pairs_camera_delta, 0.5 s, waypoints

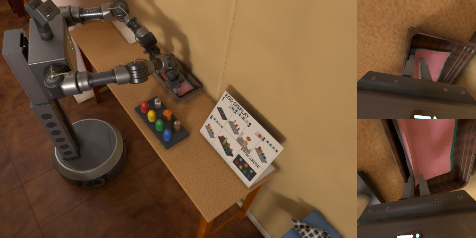R -8 -176 1894, 14 48 87, 80 -56 19, 14. L -125 -312 1990, 14 48 87, 81 -56 18, 14. Camera 1486, 1 -58 -82

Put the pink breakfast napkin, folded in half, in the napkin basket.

R: position x=+0 y=-2 z=-3 rotation rx=-0.5 ry=-0.5 rz=+0.3 | L: position x=+1 y=-4 z=-3 rotation rx=-0.5 ry=-0.4 rz=+0.3
